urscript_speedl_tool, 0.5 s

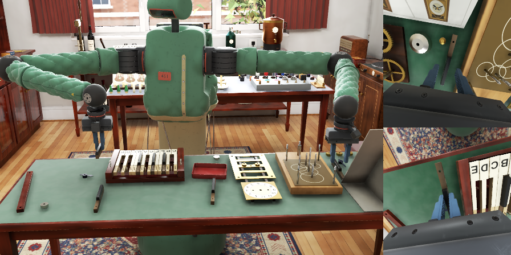R -370 599 1449, 0 100 0, 100 0 4, 11. L 553 636 1381, 0 100 0, -100 0 5, 40. Base. Camera 1490, 0 34 94, 100 1 0

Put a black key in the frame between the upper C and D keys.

speedl(in_tool([-0.020, 0.038, -0.055, 0.00, 0.00, -0.95]), a=5) # right
rq_move(255) # right
speedl(in_tool([0.000, 0.000, 0.000, 0.00, 0.00, 0.00]), a=5) # left
rq_move(163) # left
set_base([0.000, 0.000, 0.000])
